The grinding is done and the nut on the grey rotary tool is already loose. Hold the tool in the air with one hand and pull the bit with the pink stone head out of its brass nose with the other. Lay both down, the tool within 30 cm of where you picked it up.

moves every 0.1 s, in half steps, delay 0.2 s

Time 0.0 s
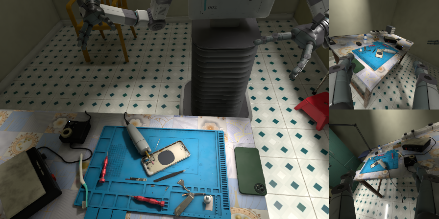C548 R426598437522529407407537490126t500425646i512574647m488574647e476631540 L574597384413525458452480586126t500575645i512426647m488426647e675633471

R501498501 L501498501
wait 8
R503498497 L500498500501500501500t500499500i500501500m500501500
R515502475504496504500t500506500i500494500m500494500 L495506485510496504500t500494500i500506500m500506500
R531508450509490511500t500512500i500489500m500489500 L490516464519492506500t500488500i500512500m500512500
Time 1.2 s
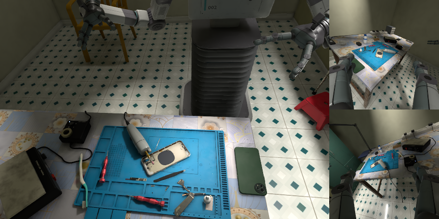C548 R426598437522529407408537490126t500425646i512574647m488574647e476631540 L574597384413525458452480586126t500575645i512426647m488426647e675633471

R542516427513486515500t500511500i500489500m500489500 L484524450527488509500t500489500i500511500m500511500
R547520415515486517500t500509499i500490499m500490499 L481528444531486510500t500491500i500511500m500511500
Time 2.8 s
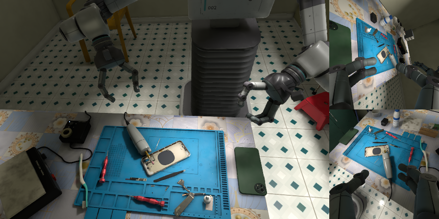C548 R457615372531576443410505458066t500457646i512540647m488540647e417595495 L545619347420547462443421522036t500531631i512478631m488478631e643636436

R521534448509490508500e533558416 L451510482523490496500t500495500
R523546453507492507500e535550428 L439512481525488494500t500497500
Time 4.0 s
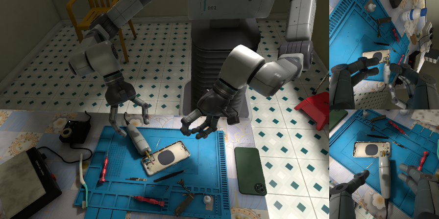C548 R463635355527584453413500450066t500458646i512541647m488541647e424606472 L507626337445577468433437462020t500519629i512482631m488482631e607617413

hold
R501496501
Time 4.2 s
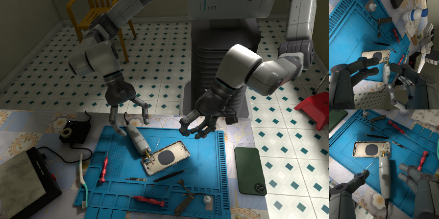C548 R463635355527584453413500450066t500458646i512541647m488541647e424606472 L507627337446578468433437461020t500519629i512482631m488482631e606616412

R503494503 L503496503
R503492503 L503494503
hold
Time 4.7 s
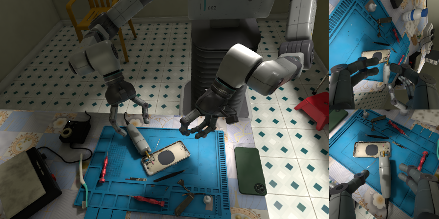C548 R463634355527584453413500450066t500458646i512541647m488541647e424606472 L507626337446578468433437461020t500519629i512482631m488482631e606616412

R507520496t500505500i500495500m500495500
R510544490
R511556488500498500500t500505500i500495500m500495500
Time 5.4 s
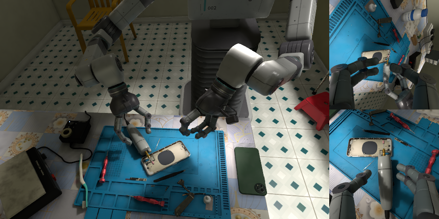C548 R465646352528584453414500449055t500463646i512536647m488536647e427609471 L507626337446578468433437461020t500519629i512482631m488482631e606616412

R506516497t500495501
R504508498i500502500m500502500
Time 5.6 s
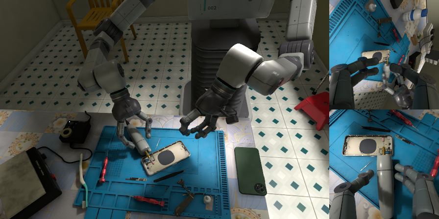C548 R466650351528584453414500449045t500469645i512531646m488531646e428611470 L507626337446578468433437461020t500519629i512482631m488482631e606616412

hold
hold
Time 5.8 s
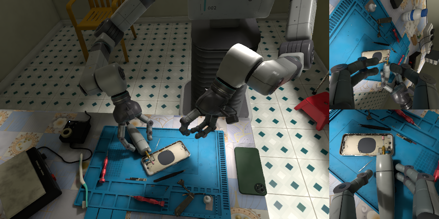C548 R466652351528584453414500449051t500465645i512534647m488534647e429612470 L507626337446578468433437461020t500519629i512482631m488482631e606616412

hold
Rt500505500i500495500m500495500
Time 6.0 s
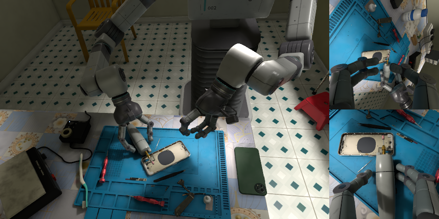C548 R466652351528584453414500449053t500464646i512535647m488535647e429612470 L507626337446578468433437461020t500519629i512482631m488482631e606616412

hold
Rt500505500i500495500m500495500
Rt500505500i500495500m500495500
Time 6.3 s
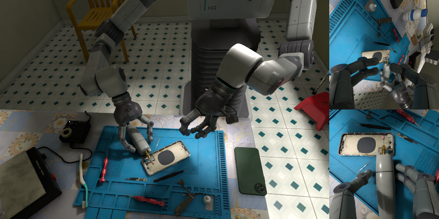C548 R466652351528584453414500449049t500467646i512533647m488533647e429612470 L507626337446578468433437461020t500519629i512482631m488482631e606616412

Rt500505500i500495500m500495500
Rt500505500i500495500m500495500
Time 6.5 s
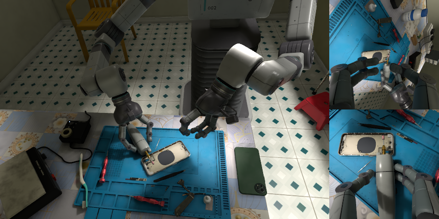C548 R466652351528584453414500449043t500469646i512530647m488530647e429612470 L507626337446578468433437461020t500519629i512482631m488482631e606616412

Rt500505500i500494500m500494500
Rt500506499i500496499m500496499
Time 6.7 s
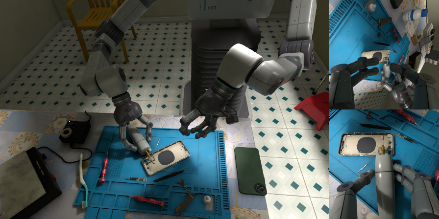C548 R466652351528584453414500449038t500473646i512527647m488527647e429612470 L507626337446578468433437461020t500519629i512482631m488482631e606616412

Rt500517494i500488496m500488496
Rt500527489i500480493m500480493
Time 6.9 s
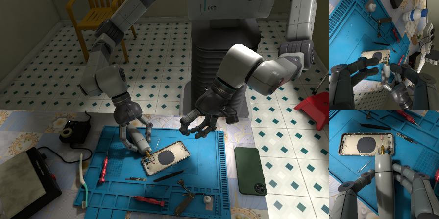C548 R466652351528584453414500449036t500473646i512526647m488526647e429612470 L507626337446578468433437461020t500519629i512482631m488482631e606616412

Rt500529487i500478492m500478492
Rt500529487i500477492m500477492
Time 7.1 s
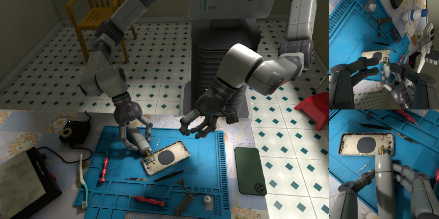C548 R466652351528584453414500449034t500475646i512525647m488525647e429612470 L507626337446578468433437461020t500519629i512482631m488482631e606616412

R503482503
R503458503
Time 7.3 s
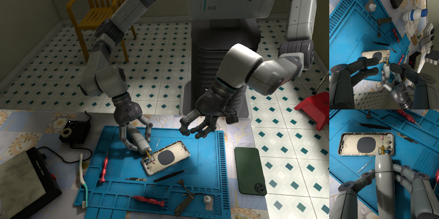C548 R466653351528584453414500449033t500475645i512525646m488525646e429612470 L507626337446578468433437461020t500519629i512482631m488482631e606616412

R510438507e497492489
R523428513e497490489
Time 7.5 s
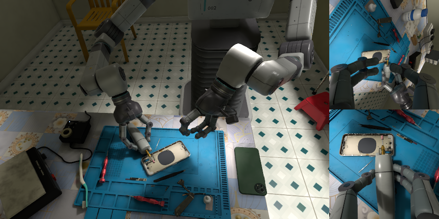C548 R466650351528584453414500449033t500475645i512525646m488525646e429612470 L507626337446578468433437461020t500519629i512482631m488482631e606616412

R542432523e498490490
R557446529500502500500
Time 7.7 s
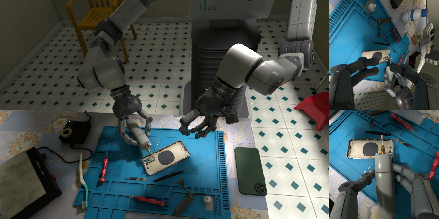C548 R468644352528584453414500449033t500475645i512525646m488525646e428610469 L507626337446578468433437461020t500519629i512482631m488482631e606616412

R563466532
R557478529
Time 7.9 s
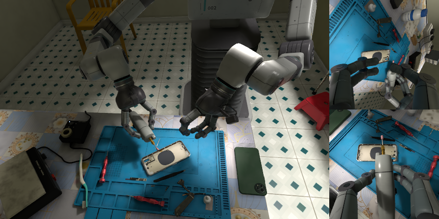C548 R472637354528584453414500449033t500475645i512525646m488525646e427609469 L507626337446578468433437461020t500519629i512482631m488482631e606616412

R545486523
R533488517
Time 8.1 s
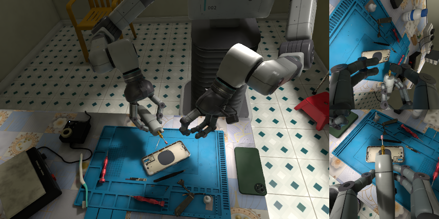C548 R479634357527584453413500450033t500475645i512525646m488525646e427608469 L507626337446578468433437461020t500519629i512482631m488482631e606616412

R522490512
R512494508
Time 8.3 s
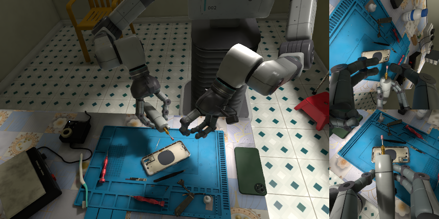C548 R483633359527584453413500450033t500475645i512525646m488525646e427609469 L507626337446578468433437461020t500519629i512482631m488482631e606616412

hold
hold
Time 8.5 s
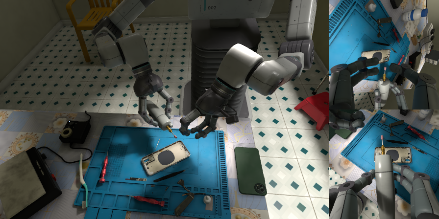C548 R485633360528584453413500450033t500475645i512525646m488525646e427609469 L507626337446578468433437461020t500519629i512482631m488482631e606616412

hold
hold
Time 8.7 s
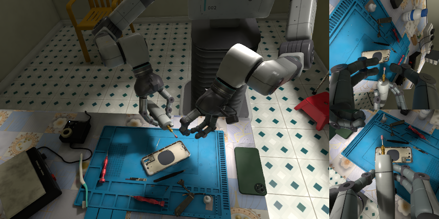C548 R485633361528584453413500450033t500475645i512525646m488525646e427609469 L507626337446578468433437461020t500519629i512482631m488482631e606616412

hold
hold
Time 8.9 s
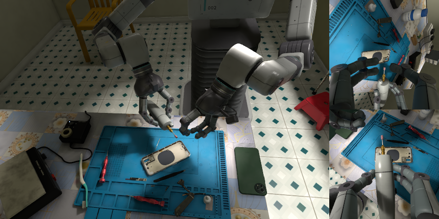C548 R485633361528584453413500450033t500475645i512525646m488525646e427609469 L507626337446578468433437461020t500519629i512482631m488482631e606616412

hold
hold
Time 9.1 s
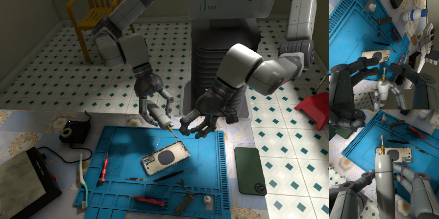C548 R485633361528584453414500450033t500475645i512525646m488525646e427609469 L507626337446578468433437461020t500519629i512482631m488482631e606616412

hold
hold
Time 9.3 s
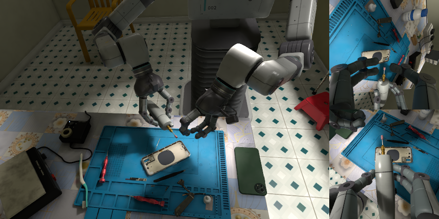C548 R485633361528584453414500450033t500475645i512525646m488525646e427609469 L507626337446578468433437461020t500519629i512482631m488482631e606616412

hold
hold
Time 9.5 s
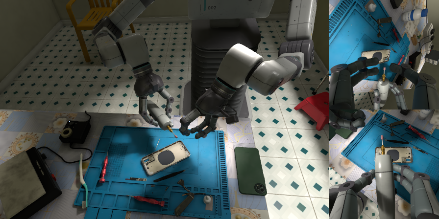C548 R485633360528584453414500450033t500475645i512525646m488525646e427609469 L507626337446578468433437461020t500519629i512482631m488482631e606616412

hold
hold
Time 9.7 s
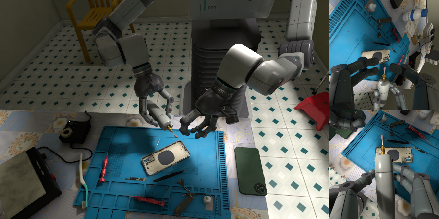C548 R485633360528584453414500450033t500475645i512525646m488525646e427609469 L507626337446578468433437461020t500519629i512482631m488482631e606616412

hold
hold
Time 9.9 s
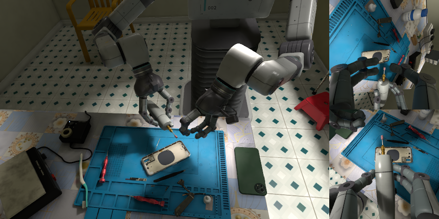C548 R485633360528584453414500450033t500475645i512525646m488525646e427609469 L507626337446578468433437461020t500519629i512482631m488482631e606616412

L482518505496498499500e500490492
L459538508494496497500e498482487
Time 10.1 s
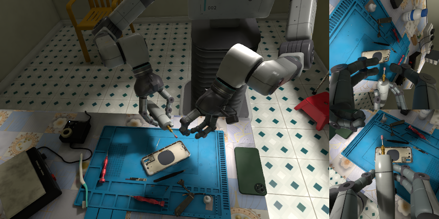C548 R485633360528584453414500450033t500475645i512525646m488525646e427609469 L507626337446578468433437461020t500519629i512482631m488482631e606616412

L458536515494496497500e494484489
R501494501 L467520521496498499500e490492496
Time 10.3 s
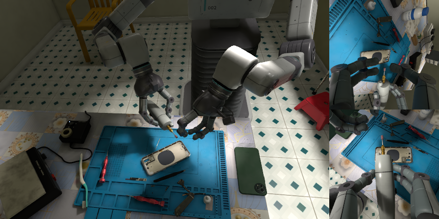C548 R485633361528584453413500450033t500475645i512525646m488525646e427609469 L504629337447578466433437461021t500519629i512482631m488482631e607615411

L479510522e493496499
L486502520e497494497
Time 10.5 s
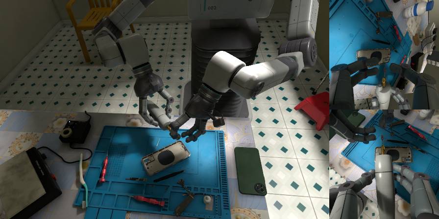C548 R485633360528584453413500450033t500475645i512525646m488525646e427609469 L499633339448578464432437461021t500519629i512482631m488482631e606613410

L495496514e501492493
L498496511e501490493
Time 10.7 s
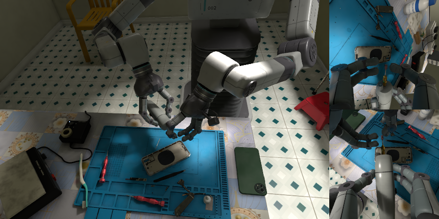C548 R485633360528584453414500450033t500475645i512525646m488525646e427609469 L497634341448578464432437462021t500519629i512482631m488482631e606613410

Le500492494
L500496503
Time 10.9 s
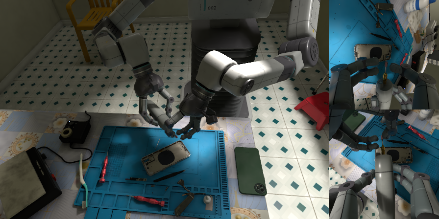C548 R485633360528584453414500450033t500475645i512525646m488525646e427609469 L496634342448578464432437462021t500519629i512482631m488482631e606613409

hold
hold
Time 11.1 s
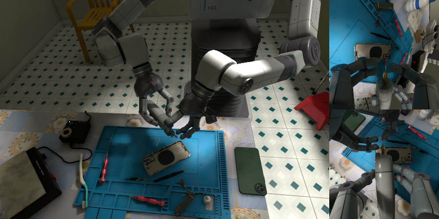C548 R485633360528584453414500450033t500475645i512525646m488525646e427609469 L496634342448578464432437462021t500519629i512482631m488482631e607612409

hold
hold
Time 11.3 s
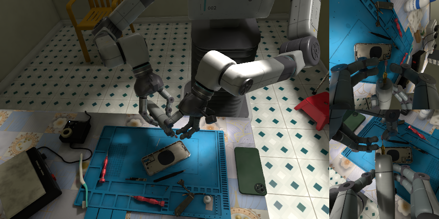C548 R485633360528584453414500450033t500475645i512525646m488525646e427609469 L496634342448578464432437462021t500519629i512482631m488482631e607612409

hold
hold
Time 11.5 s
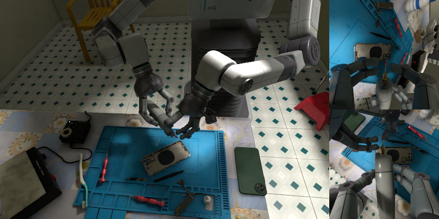C548 R485633360528584453413500450033t500475645i512525646m488525646e427609469 L496634342448578464432437462021t500519629i512482631m488482631e607612409

hold
L501496501t500495500i500504500m500504500
L501494501i500505500m500505500
Lt500495500i500505500m500505500
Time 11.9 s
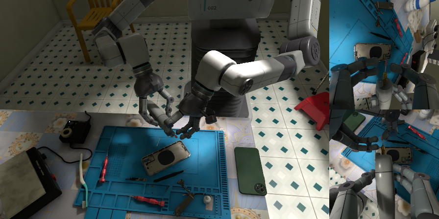C548 R485633360528584453414500450033t500475645i512525646m488525646e427609469 L496634342448578464432437462020t500519629i512482631m488482631e607612409

L501496501t500497500i500505500m500505500
Lt500497500i500505500m500505500
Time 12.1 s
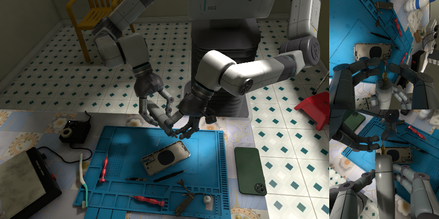C548 R485633360528584453414500450033t500475645i512525646m488525646e427609469 L496634342448578464432437462013t500515629i512485631m488485631e606612409

L501496501t500497500i500505500m500505500
Lt500496500i500505500m500505500
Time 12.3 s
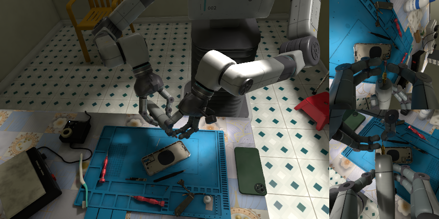C548 R485633360528584453414500450033t500475645i512525646m488525646e427609469 L496634342448578464432437462009t500514629i512488631m488488631e606612409

Lt500496500i500505500m500505500
Lt500501500i500502500m500502500
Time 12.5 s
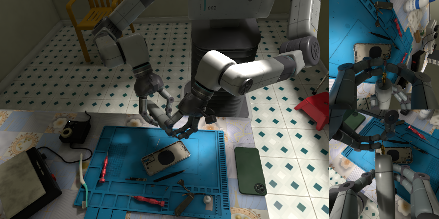C548 R485633360528584453414500450033t500475645i512525646m488525646e427609469 L496634342448578464432437462004t500512630i512491631m488491631e606612409

Lt500495496i500505497m500504497
Lt500489491i500509493m500508494
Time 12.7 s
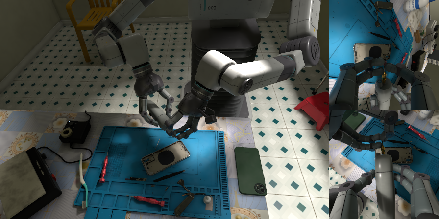C548 R485633360528584453414500450033t500475645i512525646m488525646e427609469 L496634342448578464432437462000t500510630i512493631m488493631e606612409

Lt500485488i500512491m500511492
Lt500487491i500511493m500509493
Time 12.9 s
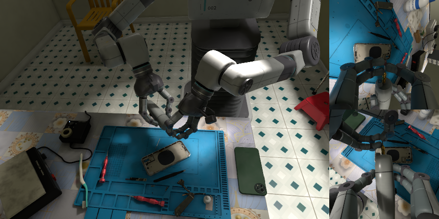C548 R485633360528584453413500450033t500475645i512525646m488525646e427609469 L496634342448578464432437462000t500510629i512493631m488494630e606612409

Lt500486491i500513493m500511494
hold
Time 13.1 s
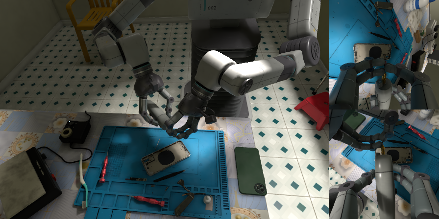C548 R485633360528584453414500450033t500475645i512525646m488525646e427609469 L496634342448578464432437462000t500509628i512493630m488495629e606612409

Lt500485490i500514492m500512493
L504496498i500514491
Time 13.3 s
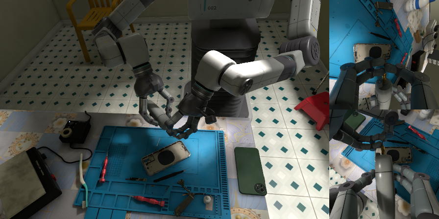C548 R485633360528584453414500450033t500475645i512525646m488525646e427609469 L496634342448578464432437462000t500509629i512493630m488495630e606612409

L508496494
L510494490
L512494487
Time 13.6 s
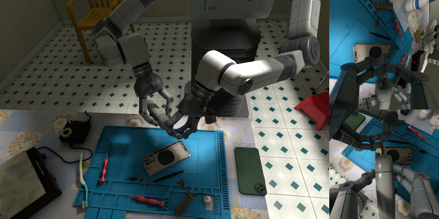C548 R485633360528584453414500450033t500475645i512525646m488525646e427609469 L496634342448578464432437462000t500509629i512493631m488495630e606612408

L515496481
L519496477
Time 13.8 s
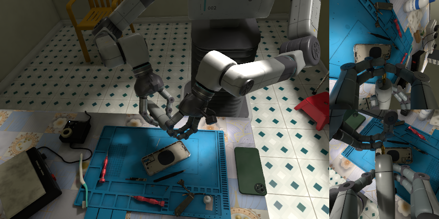C548 R486633360528584453414500450033t500475645i512525646m488525646e428609468 L496634341448578464432437462000t500509629i512493631m488495630e606611408

L523494470
L516494480
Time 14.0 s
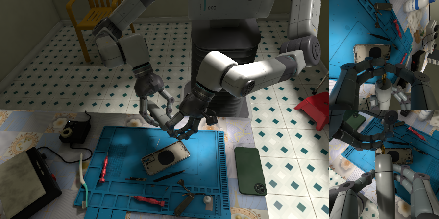C548 R486633360528583452414500450033t500475645i512525646m488525646e428609468 L496634341448578465432437462000t500509629i512493631m488495630e607611408

L518496478
L519496477
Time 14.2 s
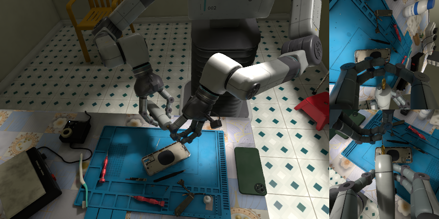C548 R485633360528584453413500450033t500475645i512525646m488525646e427609469 L499634337448578464432437462000t500509629i512493631m488496630e607610407

L512496484
hold
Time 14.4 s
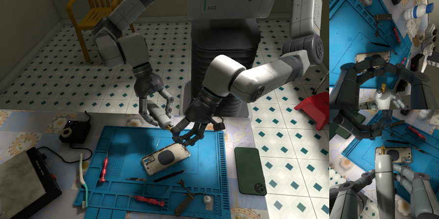C548 R485633360528584453413500450033t500475645i512525646m488525646e427609469 L501634335448578464432437462000t500509629i512493631m488496630e608610407

hold
hold
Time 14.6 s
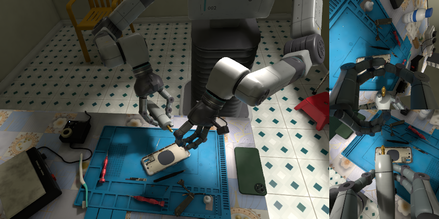C548 R485633360528584453413500450033t500475645i512525646m488525646e427609469 L502634332448578464432437462000t500509629i512493631m488496630e608609406

L503496503
hold
R489498495 L510500510501500496500i500515490m500510494
